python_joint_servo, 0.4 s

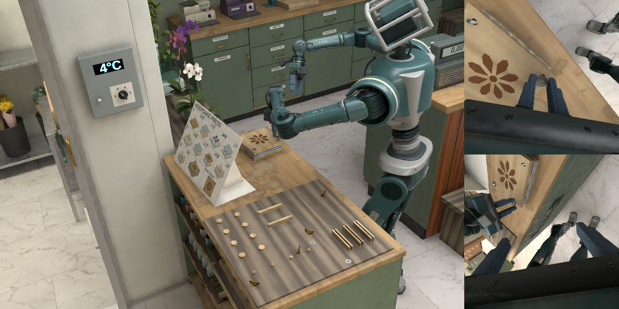R joints 92 34 -95 74 -54 74 -160, 526 -94 1069, -16 55 -82, 19 -80 -57, 110. L joints 70 28 -79 85 73 -90 148, 504 118 945, 0 0 -100, -100 -5 0, 19. Torso joints 474. Base. Camera -448 1700 2034, 52 -67 -54, -82 -57 -9
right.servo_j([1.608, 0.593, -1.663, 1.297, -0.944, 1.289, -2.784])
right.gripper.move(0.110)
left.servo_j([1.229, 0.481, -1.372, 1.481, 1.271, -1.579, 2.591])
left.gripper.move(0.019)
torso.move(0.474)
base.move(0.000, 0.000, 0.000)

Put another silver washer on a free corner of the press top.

left.servo_j([1.222, 0.481, -1.373, 1.479, 1.265, -1.572, 2.589])
left.gripper.move(0.015)
